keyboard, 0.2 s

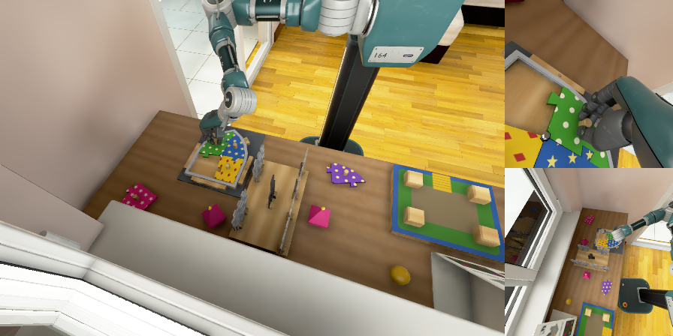R -160 629 522, -1 100 1, -94 -1 35, 5, tips 15 35 125, 23 55 126, 6 56 126, -11 43 56, -22 42 51. Base. Camera 669, -4 84 54, 100 5 0

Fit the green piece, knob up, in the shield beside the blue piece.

> r1 x2 thumb 1 -10 2 index 1 5 1 middle 0 6 2
